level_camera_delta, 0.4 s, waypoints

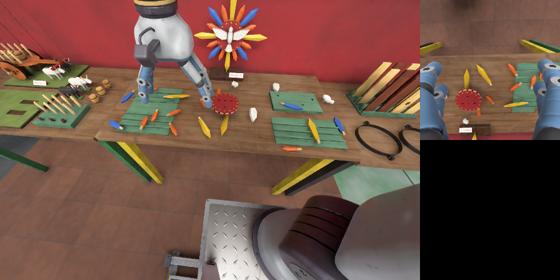R -76 213 274, 0 100 0, -100 0 10, 126, tips 18 -74 147, 18 74 147, -18 74 147, -18 -74 147. Base. Camera 1373, 0 83 56, 100 0 0

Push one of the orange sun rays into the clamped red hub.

R500574501 B500500500
